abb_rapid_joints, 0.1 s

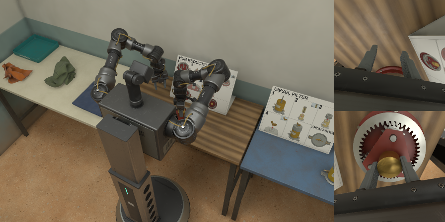R joints 107 4 -111 123 -65 4 91, 384 -51 99, 0 0 -100, -90 -43 0, 46. L joints 110 23 -114 112 -69 12 46, 484 169 131, 0 0 -100, 76 -66 0, 50. Torso joints 735. Base. Camera -710 -721 1565, 54 39 -75, 52 -85 -6
T_ROB_R: MoveAbsJ [107.2,4.1,-110.9,122.6,-64.7,4.1,90.8], vmax, fine, tool0;
T_ROB_R: g_MoveTo 45.9;
T_ROB_L: MoveAbsJ [110.1,22.9,-113.9,111.9,-68.6,11.6,46.3], vmax, fine, tool0;
T_ROB_L: g_MoveTo 50.5;
Set_torso [735.3];
Set_base [0.0,0.0,0.0];

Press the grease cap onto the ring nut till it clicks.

T_ROB_R: MoveAbsJ [107.2,4.1,-110.9,122.5,-64.7,4.2,90.8], vmax, fine, tool0;
T_ROB_R: g_MoveTo 66.9;
